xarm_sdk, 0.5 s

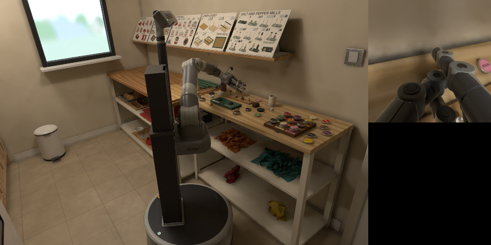R 514 647 70, 81 -7 -58, 10 -96 26, 0, tips 0 27 168, 30 11 189, 0 41 190, -30 4 188. Base. Camera 3 -1243 675, 2 91 -42, 100 -5 -8
arm.set_servo_cartesian([514.3, 647.3, 69.5, 156.2, -50.4, 24.9])
arm.set_gripper_position(0)
arm.move_thumb(0.0, 27.1, 168.0)
arm.move_index(30.3, 11.3, 189.3)
arm.move_middle(0.0, 40.8, 190.5)
arm.move_ring(-30.3, 3.8, 187.6)
base.move(0.0, 0.0, 0.0)

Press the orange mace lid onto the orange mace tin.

arm.set_servo_cartesian([515.9, 647.0, 65.0, 156.3, -50.3, 24.8])
arm.move_thumb(0.0, 38.8, 159.0)
arm.move_index(30.3, 11.2, 189.3)
arm.move_middle(0.0, 25.3, 188.5)
arm.move_ring(-30.3, 11.0, 188.7)
